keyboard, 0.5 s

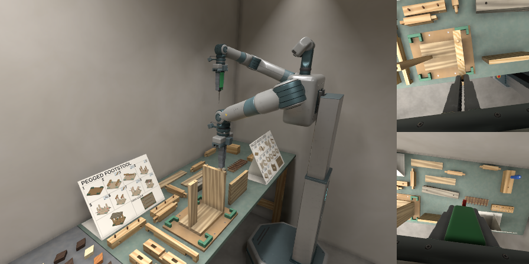R 150 195 1618, -1 100 0, 61 1 79, 42. L 125 521 1067, 0 100 0, 59 0 81, 6. Base. Camera 823, 0 31 95, 100 -1 0

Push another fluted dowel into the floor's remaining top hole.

R> d1 x10 L> d1 f10 x6
